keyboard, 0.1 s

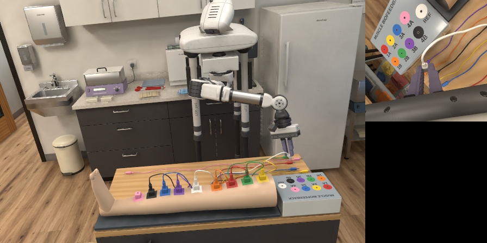R 392 697 1100, 13 93 -33, -81 29 50, 11. Base. Camera 1712, -4 42 91, 100 9 0

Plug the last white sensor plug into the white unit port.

> a11 r5 s14 k4 q4 j4 x11
